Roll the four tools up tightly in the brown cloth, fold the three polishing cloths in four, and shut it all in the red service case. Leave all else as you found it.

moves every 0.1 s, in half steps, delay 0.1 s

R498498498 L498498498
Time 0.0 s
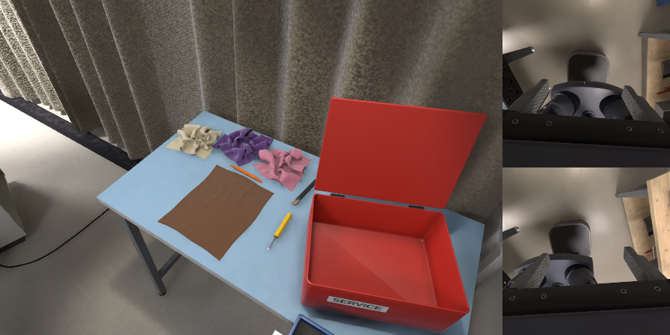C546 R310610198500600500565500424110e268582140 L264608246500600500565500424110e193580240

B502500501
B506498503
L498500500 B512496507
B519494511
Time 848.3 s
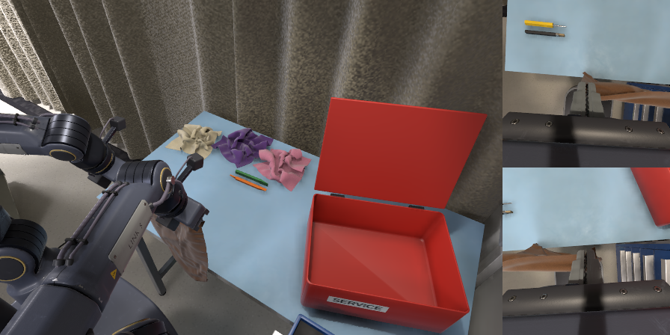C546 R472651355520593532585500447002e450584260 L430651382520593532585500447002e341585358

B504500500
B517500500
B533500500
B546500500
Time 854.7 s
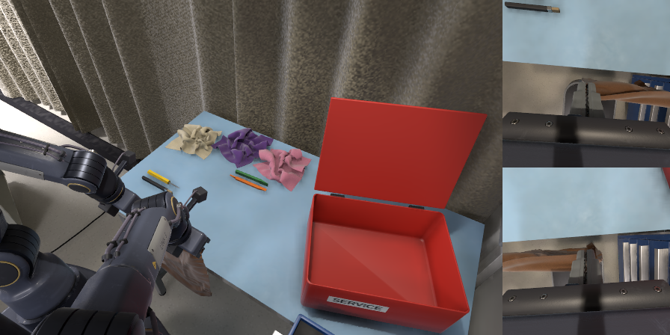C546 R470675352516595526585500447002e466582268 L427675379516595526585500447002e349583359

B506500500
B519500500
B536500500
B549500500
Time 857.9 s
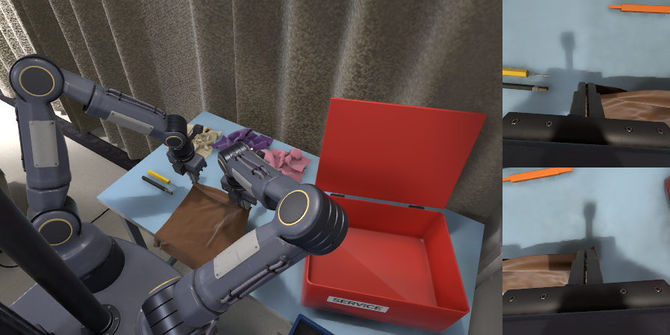C546 R500695400509599514584500446002e528609328 L458695427509599514585500447002e394590403

R523534537493500505500 L523532537493500505500
R523532537495500505500 L525532536493500505500
R523530539494500503500 L523532537492500503500
R523530537494500503500 L523530537494500503500
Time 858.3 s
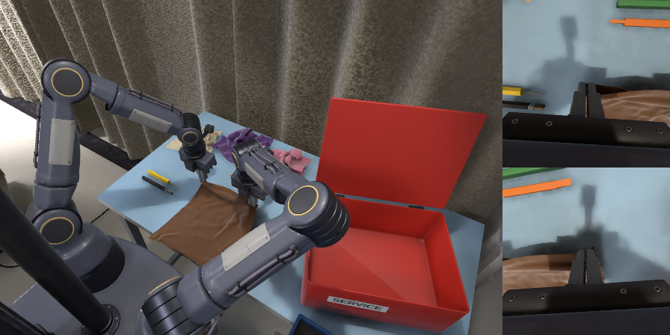C546 R505702408505599509584500447002e531617336 L463702434505599509585500447002e402596411

R520528535492500503500 L520528535494500503500
R520526533492500503500 L520526533495502505500
R520524531492500503500 L520524533493500505500
R519522529495500505500e507540529 L517524529494500503500
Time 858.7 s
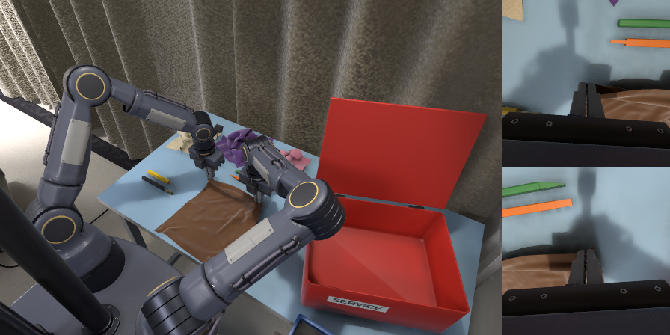C546 R509708415503600504585500447002e532623343 L467707441503600505585500447002e407602416

R517522527497500505500 L517522527494500503500
R514518522496500503500 L514518522
R511516516 L511516518498500502500
R506512513 L506514513
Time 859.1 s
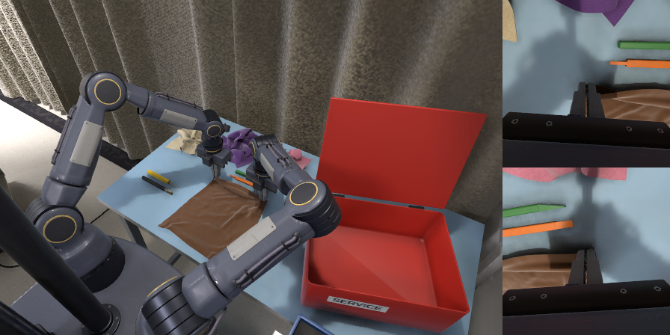C546 R513712420500600500585500447002e533630348 L471712447500600500585500447002e411609421

R506510511 L504512511500500500500
R503506508 L503506508
R503504504 L501504504
hold
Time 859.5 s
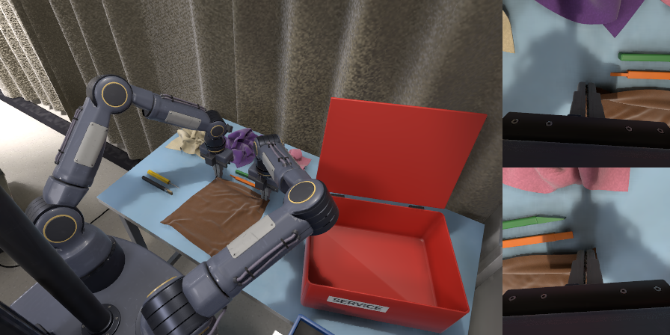C546 R515715423500600500585500447002e533632351 L473715450500600500585500447002e414612422

hold
hold
R498498498500500500511 L500498500500500500511
hold
hold
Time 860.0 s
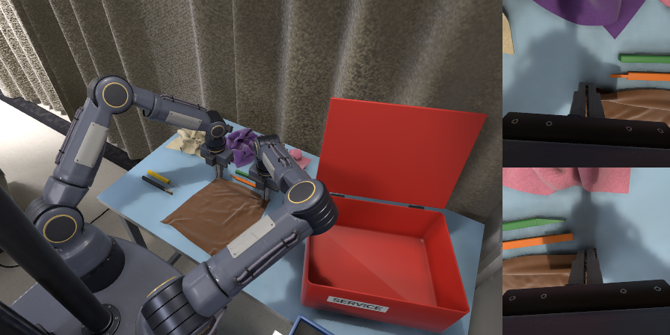C546 R515715423500600500585500447002e533632351 L473715450500600500585500447002e414612423

hold
hold
hold
R500498500500500500513 L498498498500500500513
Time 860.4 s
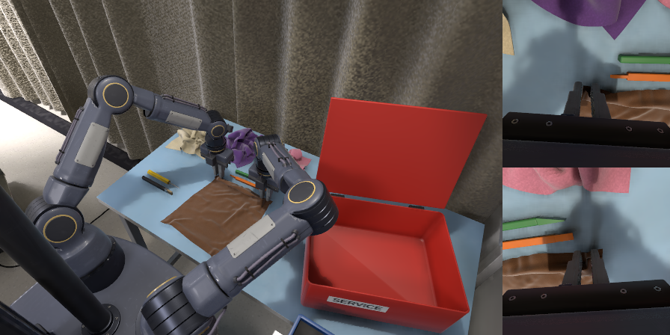C546 R515715423500600500585500447013e533632351 L473715450500600500585500447013e414612423

hold
hold
R498500498
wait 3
R498494498 L500496498
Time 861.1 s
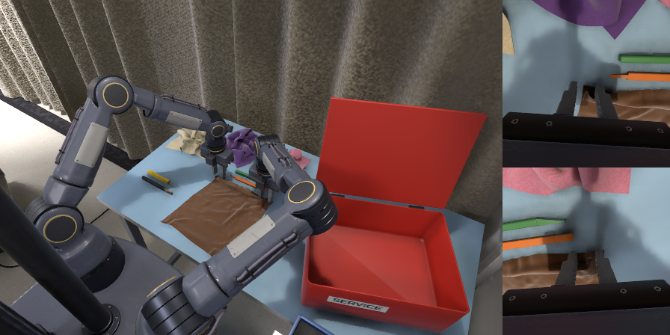C546 R515715423500600500585500447026e533632351 L473715450500600500585500447026e414612423

R500490498500500500503 L500490498500500500503
R500482498 L498482500
R500476500502500500506 L498478500500500498506
R498472500502498500500 L496476499500502498500
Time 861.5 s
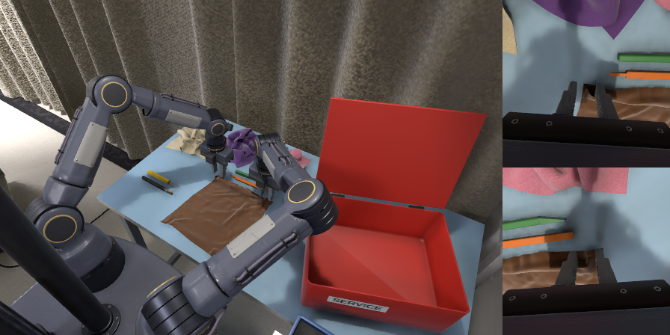C546 R515712423500600500585500447026e532631350 L473712450500600500585500447032e413611422

R498474500500494500508 L491474497500506500503
R496476503500486500500 L480476500500514500500
R495480507500478500503e499506506 L467482498500522500504
R493484509500470500500e500510510 L457484497500530500500
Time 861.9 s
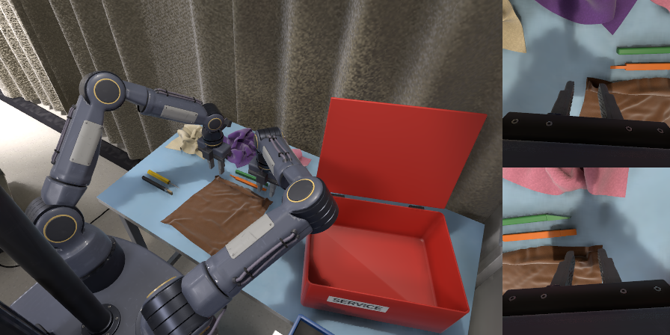C546 R515708424500600501588500453037e532629350 L470708450500600500581500441039e410609421

R493486509500464498500e498510513 L453486496500536500503
R492486512500462498500 L449486497500538500500
R492486510500462500505 L447486497500538500504
R492486512500462500500 L447486497500538500500
